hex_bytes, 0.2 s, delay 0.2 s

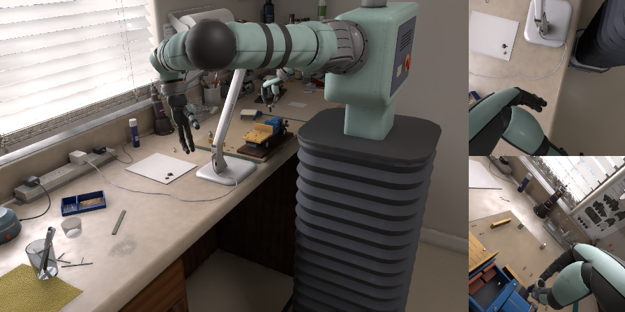R 115 467 1416, 0 100 1, -84 -1 54, 5, tips 12 26 104, 13 51 105, 5 37 55. L -115 381 909, 39 57 -72, 27 -82 -50, 81, tips 13 10 103, 18 -89 104, 3 -90 105. Base. Camera 612, -2 43 90, 100 4 0

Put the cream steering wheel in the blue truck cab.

8457EC8EE8037FD817FFF800800800800800800800800800800800800800800800000800800800800800800800800800800800800
